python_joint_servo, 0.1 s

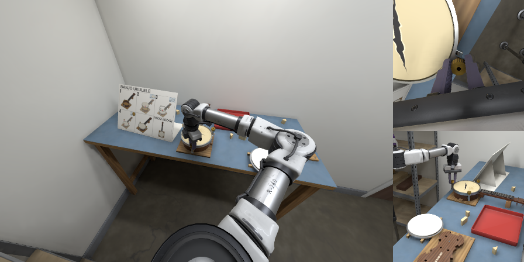R joints 45 96 -90 107 -84 89 -60, 717 71 88, 0 -1 -100, -84 -53 0, 22. Torso joints 659. Base. Camera 254 7 598, 75 7 -66, 9 -100 0
arm.servo_j([0.787, 1.682, -1.569, 1.875, -1.472, 1.546, -1.048])
arm.gripper.move(0.022)
torso.move(0.659)
base.move(0.000, 0.000, 0.000)

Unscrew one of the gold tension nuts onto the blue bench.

arm.servo_j([0.780, 1.665, -1.554, 1.873, -1.474, 1.561, -1.583])
arm.gripper.move(0.000)
